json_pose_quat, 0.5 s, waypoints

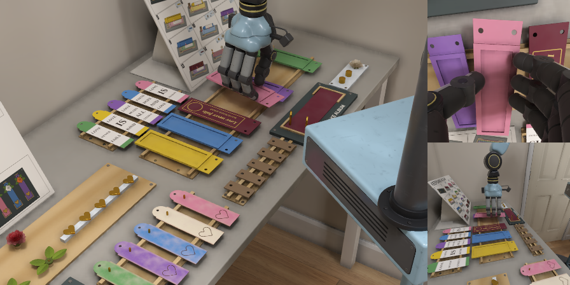R 584 116 71, -1 0 -100, -40 92 0, 33, tips 0 -30 176, 30 26 178, 0 26 178, -30 26 178. Camera -551 719 853, 73 -33 -60, -41 -91 -1
{"arm": {"position": [0.584, 0.116, 0.071], "rotation": [0.005, 0.203, -0.979, 0.000], "gripper": 0.033, "thumb": [0.000, -0.030, 0.176], "index": [0.030, 0.026, 0.178], "middle": [0.000, 0.026, 0.178], "ring": [-0.030, 0.026, 0.178]}}

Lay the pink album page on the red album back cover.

{"arm": {"position": [0.532, 0.056, 0.085], "rotation": [0.003, -0.205, -0.979, 0.002], "gripper": 0.018, "thumb": [0.000, -0.019, 0.173], "index": [0.030, 0.021, 0.177], "middle": [0.000, 0.022, 0.177], "ring": [-0.030, 0.021, 0.177]}}
